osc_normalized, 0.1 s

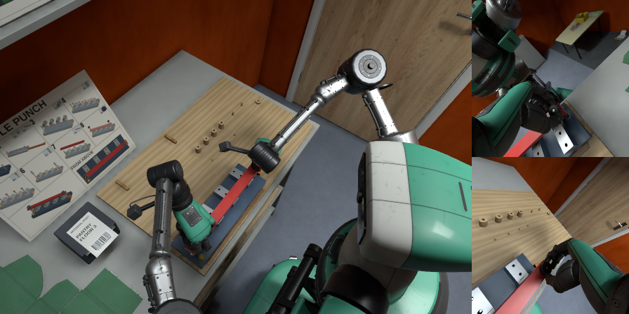R 421 -142 961, 0 -1 -100, 32 -95 1, 15, tips 8 32 123, 24 64 125, 5 59 124, -10 43 56, -22 42 51. L 427 164 962, -2 0 -100, 98 -21 -1, 17, tips 26 -30 124, 23 -65 126, 4 -59 124, -10 -43 56, -22 -42 51. Base. Camera 228 394 1813, 25 -50 -83, -83 -55 8

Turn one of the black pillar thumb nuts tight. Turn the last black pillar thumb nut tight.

[0.004, -0.001, 0.005, 0.000, 0.000, 0.000, 0.73, -0.032, -0.038, 0.007, 0.006, 0.032, 0.007, 0.000, 0.013, 0.000, 0.000, 0.000, 0.000, 0.000, 0.000, 0.000, -0.004, 0.001, 0.006, 0.000, 0.000, 0.000, 0.68, 0.039, 0.043, 0.006, 0.001, -0.038, 0.006, -0.007, -0.013, 0.000, 0.000, 0.000, 0.000, 0.000, 0.000, 0.000, 0.000, 0.000, 0.000]
